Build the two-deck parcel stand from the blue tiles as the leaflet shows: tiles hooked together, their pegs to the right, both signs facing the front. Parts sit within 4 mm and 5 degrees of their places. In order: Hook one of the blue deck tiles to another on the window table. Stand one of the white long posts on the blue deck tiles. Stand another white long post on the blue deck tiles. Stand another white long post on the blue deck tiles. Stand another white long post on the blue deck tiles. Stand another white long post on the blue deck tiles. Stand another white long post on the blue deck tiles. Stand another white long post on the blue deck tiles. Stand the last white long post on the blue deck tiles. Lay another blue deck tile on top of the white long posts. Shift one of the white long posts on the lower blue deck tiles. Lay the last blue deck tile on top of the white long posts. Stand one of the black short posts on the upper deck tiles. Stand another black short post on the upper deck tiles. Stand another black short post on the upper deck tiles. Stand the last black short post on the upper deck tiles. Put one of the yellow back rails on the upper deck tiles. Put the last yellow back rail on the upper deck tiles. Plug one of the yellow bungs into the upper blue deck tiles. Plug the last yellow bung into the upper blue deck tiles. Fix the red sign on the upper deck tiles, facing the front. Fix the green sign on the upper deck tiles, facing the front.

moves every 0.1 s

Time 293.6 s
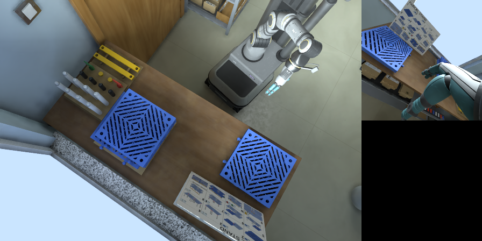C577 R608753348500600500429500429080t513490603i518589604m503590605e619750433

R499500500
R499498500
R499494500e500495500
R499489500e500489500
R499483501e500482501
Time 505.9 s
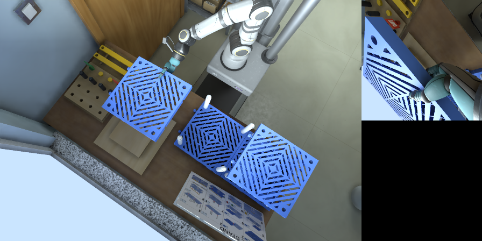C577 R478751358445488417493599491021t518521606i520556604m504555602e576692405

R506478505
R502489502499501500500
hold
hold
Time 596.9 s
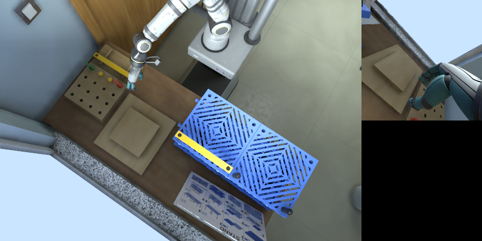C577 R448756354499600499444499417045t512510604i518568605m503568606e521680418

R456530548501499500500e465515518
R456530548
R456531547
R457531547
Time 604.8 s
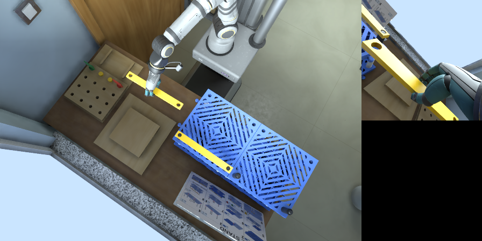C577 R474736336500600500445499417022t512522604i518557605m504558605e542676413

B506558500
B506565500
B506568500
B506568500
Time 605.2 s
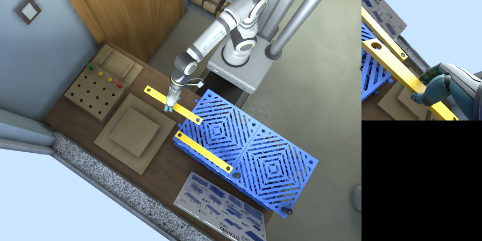C577 R495736319500600500445500417022t512522604i518557605m504558605e561676397

B506566500
B506562500
B505554500
B504544500
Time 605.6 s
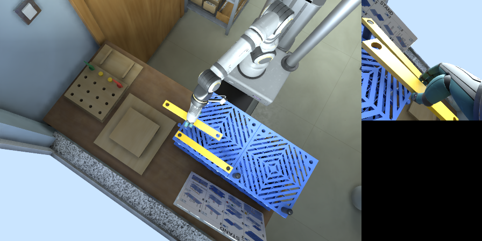C577 R514736303499600500445500417022t512522604i518557605m504558605e581676381

B503531500
B502518500
hold
hold
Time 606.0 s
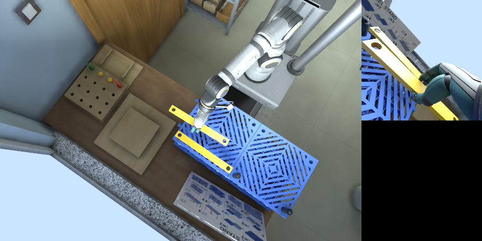C577 R519736299499600500445500417022t512522604i518557605m504558605e588676375

hold
hold
hold
hold
hold
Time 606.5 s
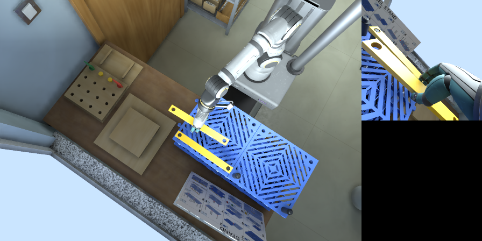C577 R519736300500600500445500417022t512522604i518557605m504558605e588676375

R508500491
R518499481
R530499467t503518494i499488496m500493497
R538499459
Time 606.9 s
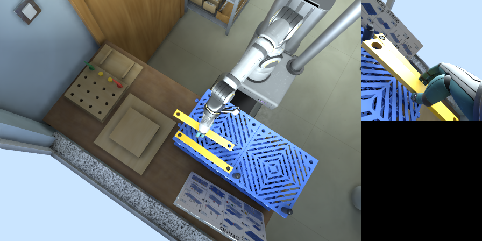C577 R526736293500600500445500417022t513522604i518557605m504557605e588676375

R543499453500501500500
R545499451t502520494i499487496
R546499451t502522493i499486496
R546499451t502523492i499486495m500493497
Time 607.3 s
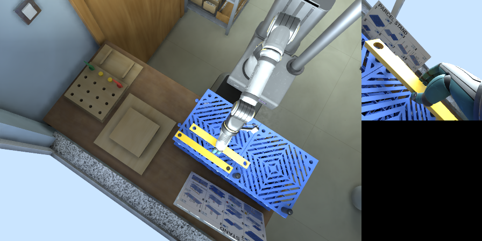C577 R542736276499600500444500417022t513522604i517557605m503557605e587677371

R546499451
R545499451499501499500t502522493
R545499451
R545499451
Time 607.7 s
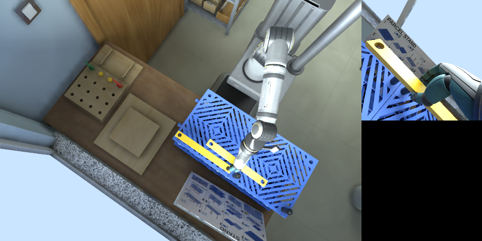C577 R558736259500600500443500418022t513522604i517557605m503557604e583680361

R546500451
R546500451
R546499451
R544500453500501500500t501521493i500487496m501494498
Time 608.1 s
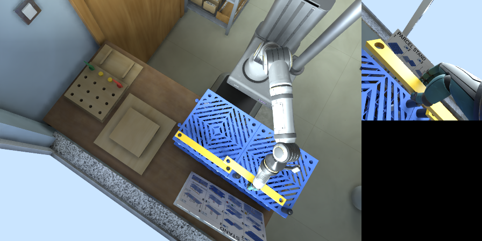C577 R574735242500600500443500418022t513522604i517557605m503557604e583687346

R539504459
R532510466
R520517478
R510521488
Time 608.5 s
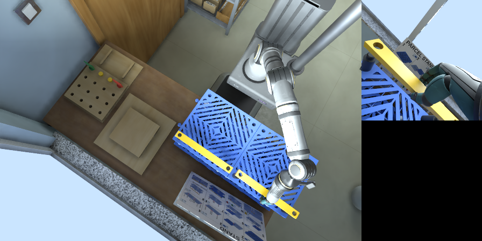C577 R585740231500600501442501418022t513522604i517557605m504557605e589698332

R503517496
hold
hold
hold
hold
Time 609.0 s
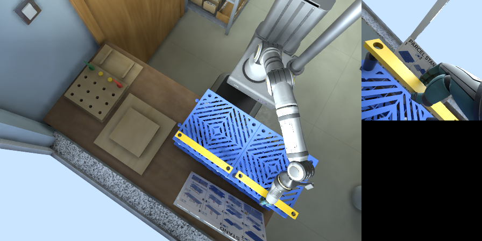C577 R585743231500600500443500418022t513522604i517557605m504557605e589699332

hold
hold
R499498501
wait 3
R499503501498499500500
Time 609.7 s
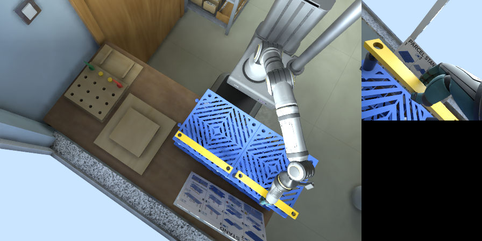C577 R585743231500600500443500418022t513522604i517557605m504557605e589699332

R499507501t500520493m500494498e494497505
R498511502498499500500
R499511501
R499508501
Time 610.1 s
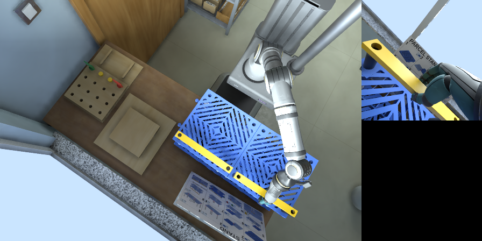C577 R585745231500600498443499418022t512522604i517557605m504557605e587698333

R499505501500500499500
Rt503522493i500486496m500493497
hold
Rt503523492i500485495m500492497
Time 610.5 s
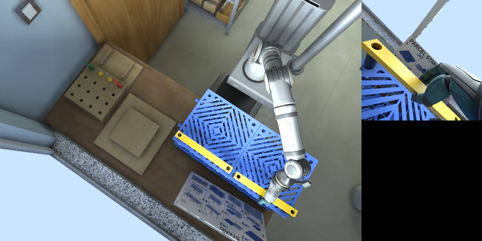C577 R585746231501600497443498418022t512522604i518557605m503557604e587698333

R500504500t503524492
R500499500
R499495500i499484495
R499490501500500500500
R499487501
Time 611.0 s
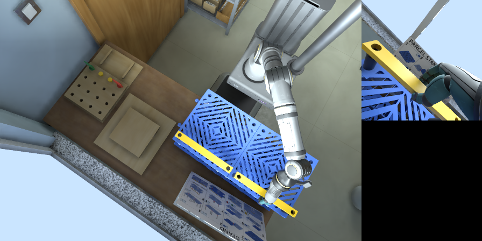C577 R585744231501600498443499418022t512522604i517557605m503557604e587698333

R499489501
Rt503522493i500485496m500492498
hold
hold
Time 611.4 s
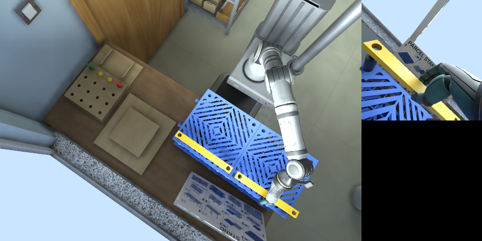C577 R585742231501600498443498418022t512522604i518557605m503557605e587697333

Rt502520494i500487496m500493498
R499500501t502518495i500488496m500494498
R500504501499501500500t502517495i499489496m500495498
R500508501498502499500t502516496i499490497
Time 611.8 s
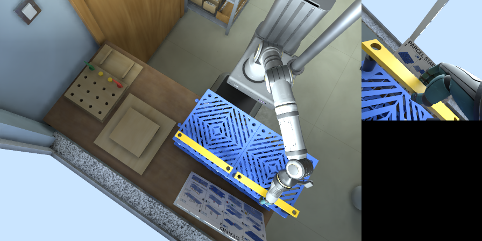C577 R585743231501600497443498418023t512521604i518556605m503557605e587697333

R500512501i499491497
R499512501t502519495i500489497
R499509500t502520494i500488496m501494498
hold
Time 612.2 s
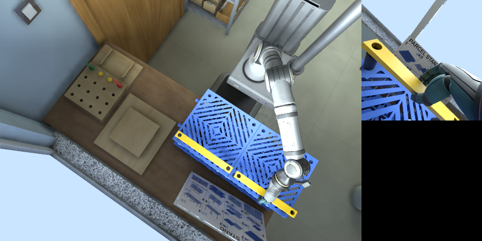C577 R585747231502600496442497419022t512522604i518556605m503557605e587697334

hold
hold
hold
R499502501500500501500t501510498i499494499m500497499
R500505501t500501500i500499500m500499500
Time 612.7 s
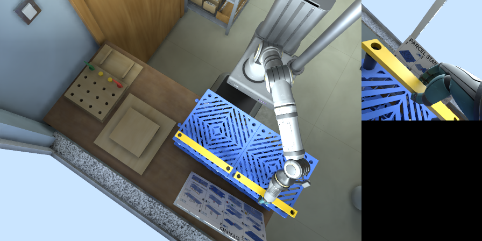C577 R585747231501600496442497419023t512521604i518557605m504557605e587697334

R500506501501500502500t500499500i500501500m500501500
Rt500499500i500501500m500502500
R499502500t500498500i500502500m500503500
R499499500t500498500i500503500m500503500
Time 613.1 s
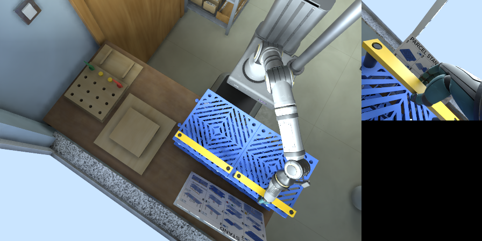C577 R586749231499600497442497419027t512519605i518559605m504560605e588698333

R499488501t500491500i500509500m500508500
R499476501
R499469501m500506500
R499470500
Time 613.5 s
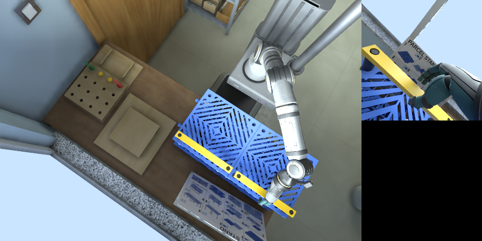C577 R585743231500600497442497419043t512511605i518567605m504567605e588697333

R499479500
hold
hold
hold
hold
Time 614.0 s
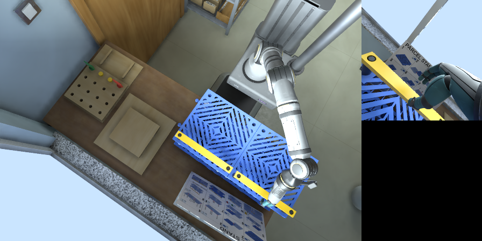C577 R585738231500600497442497419044t512510605i518567605m504568605e589697333

B499495500
B498485500
B496473500
B494463499
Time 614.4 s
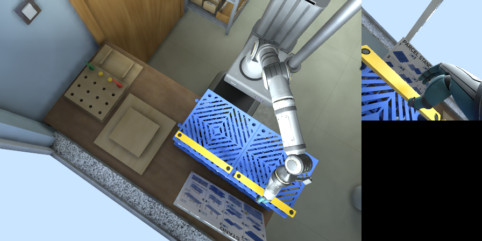C577 R580738235499600497442497419044t512510605i518567605m504568605e585697337

B493454499
B492445499
B491438500
B489433499
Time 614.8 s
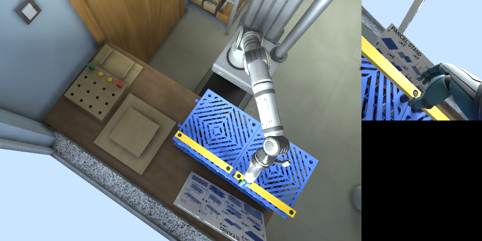C577 R563738251500600497442497419044t512510605i518567605m504568605e569697351

B489430499
B489428499
B490428499
B490431499
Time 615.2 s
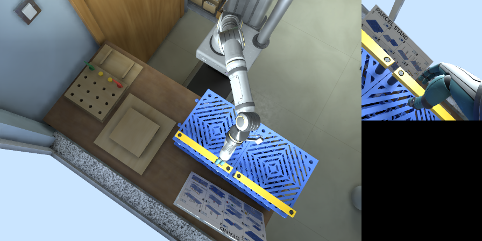C577 R540738271500600497442497419044t512510605i518567605m504568605e547697371

B490436499
B491442500
B492449500
R500500500 B493457500
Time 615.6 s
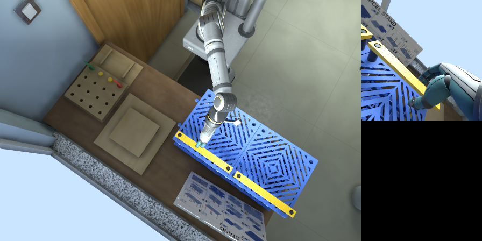C577 R523738287500600497441497419044t512510605i518567605m504568605e529697387

B495468499
B497479499
B499490500
hold
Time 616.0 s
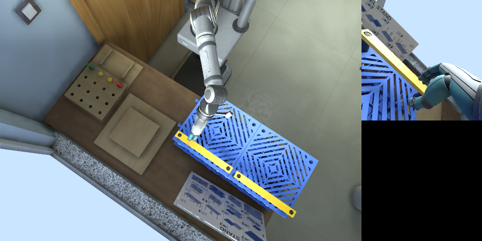C577 R517738292500600497441497419044t512510605i518567605m504568605e522697394

hold
hold
hold
R488497510t500502500i499499500m500499500
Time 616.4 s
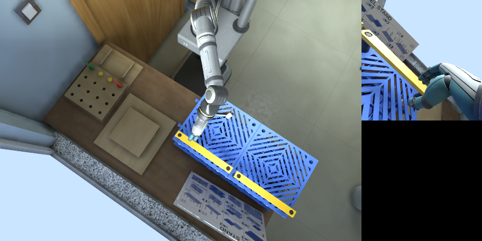C577 R518738292499600497441497419044t512510605i518567605m504568605e522697394

R476495519
R460492530
R452491537m500499500
R447490541
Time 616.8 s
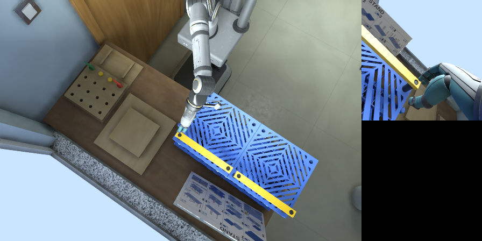C577 R505736301499600496442497419042t512512605i517567605m504567605e517690403

R446490542501499500500
R446490542
R446492542
R446493542
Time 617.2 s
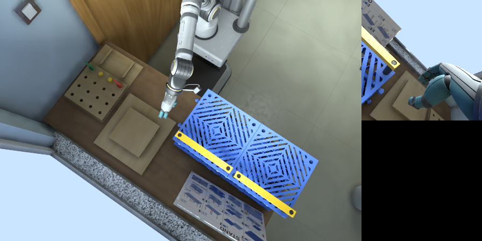C577 R486733316499600497442497418042t512512605i517567605m504567605e514683416

R445495542501500500500
R446497541
R446498541501500499500
R446499542
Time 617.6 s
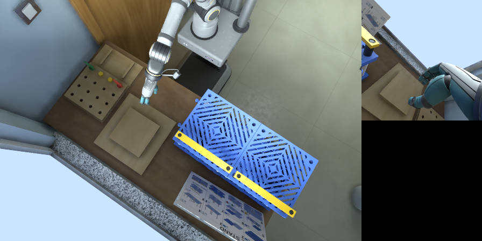C577 R467732330500600497442498418042t512512605i517567605m504567605e512680425

R445499542e488499518
R445500542501500500500
R446500542
R447505541501499500500
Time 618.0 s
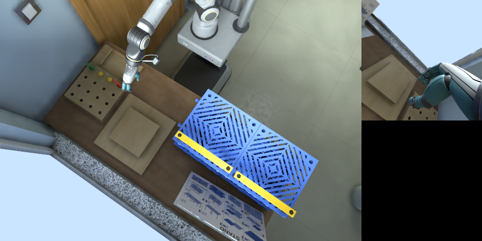C577 R451732342500600498443498418042t512512605i517567605m504567605e508680430

R448511540
R450522538
R455533535501500500500
R461544530
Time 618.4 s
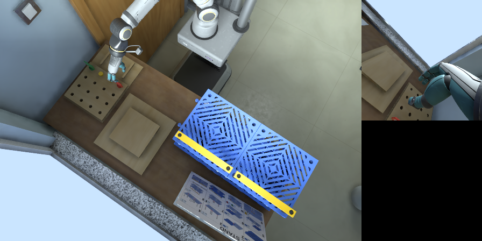C577 R432740357500600499443499418042t512512605i517567605m504567605e501683434

R466552526
R469555523
R471557523
R471557523
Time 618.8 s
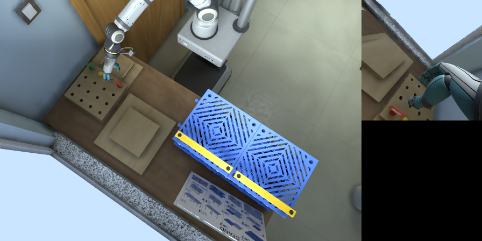C577 R421759365500600499443500418042t512512605i517567605m504567605e492688436

R471557522
R471557522
R471557522
R471557523
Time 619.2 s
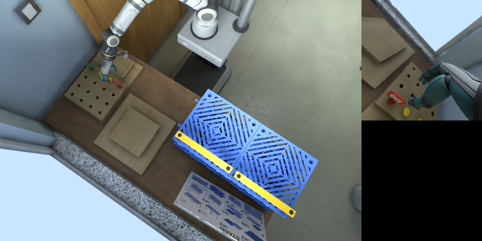C577 R411779372501600499443500418042t512512605i517567605m504567605e481698439

R471557523501499500500
R472557522
R475555520
R482549514
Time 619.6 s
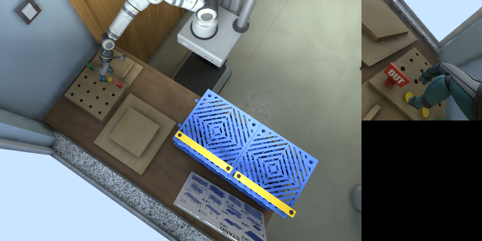C577 R402796379501600500444501417042t512512605i517567605m504567605e471713441

R490540508
R496525502
R499512500
R500503500
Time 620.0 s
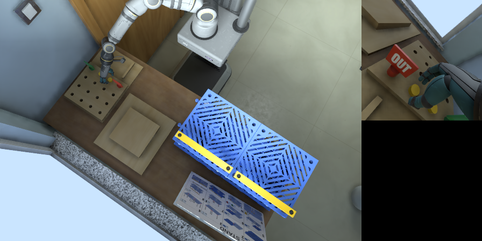C577 R399807381501600500444501417042t512512605i517567605m504567605e468721441

hold
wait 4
R501499499
hold
hold
